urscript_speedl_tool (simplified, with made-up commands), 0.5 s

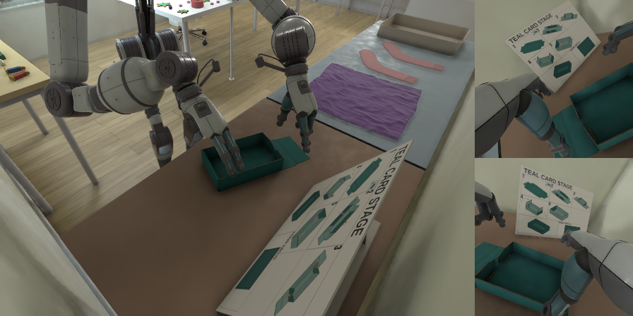R -27 513 541, 26 97 1, 38 -9 -92, 119, tips 21 -44 130, 30 160 130, 6 160 131. L 176 508 612, -5 100 -8, -42 5 91, 85, tips 22 14 152, 21 -130 153, 8 -54 93. Base. Camera 596, 1 71 71, 100 -2 0

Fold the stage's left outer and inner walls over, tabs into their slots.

right: speedl(in_tool([-0.009, -0.003, 0.066, 0.00, 0.00, -0.01]), a=5)
right: rq_move(0)
right: set_thumb([0.000, 0.016, 0.015])
right: set_index([-0.001, -0.017, 0.017])
right: set_middle([0.000, -0.017, 0.017])
left: speedl(in_tool([-0.023, 0.000, 0.009, -0.01, -0.02, 0.00]), a=5)
left: rq_move(101)
left: set_thumb([-0.001, -0.017, 0.002])
left: set_index([-0.001, 0.016, 0.003])
left: set_middle([0.000, 0.000, 0.000])
set_base([0.000, 0.000, 0.000])
